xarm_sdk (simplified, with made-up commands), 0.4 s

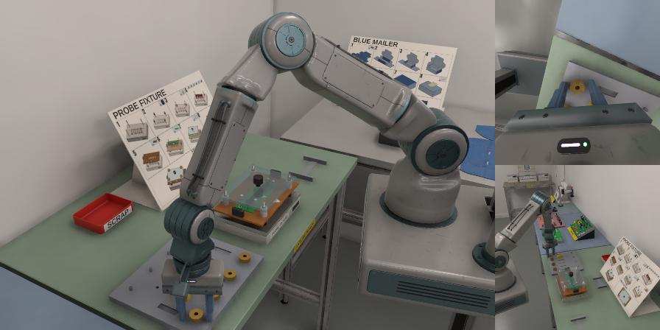R 471 321 31, 0 1 -100, 97 23 0, 42. Base. Camera 204 920 725, 23 -84 -48, -96 -26 0
arm.set_servo_cartesian([470.9, 320.7, 30.8, 179.9, -0.8, 103.4])
arm.set_gripper_position(323)
base.move(0.0, 0.0, 0.0)

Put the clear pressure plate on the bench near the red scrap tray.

arm.set_servo_cartesian([470.9, 321.1, 47.5, 179.9, -0.8, 97.9])
